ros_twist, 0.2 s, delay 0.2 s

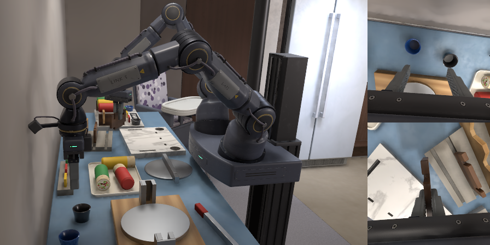R 435 -342 141, 0 0 -100, 82 -57 0, 9. L 613 320 172, 0 0 -100, 5 -100 0, 69. Base. Camera 591 1203 590, -27 -92 -29, -96 27 6

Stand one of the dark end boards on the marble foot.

right_twist: {linear: {x: -0.096, y: 0.107, z: 0.000}, angular: {x: 0.03, y: 0.01, z: -0.72}}
right_gripper: {position: 0.000}
left_twist: {linear: {x: 0.000, y: 0.000, z: 0.000}, angular: {x: 0.00, y: 0.00, z: 0.00}}
left_gripper: {position: 0.069}
cmd_vel: {linear: {x: 0.000, y: 0.000}, angular: {z: 0.00}}
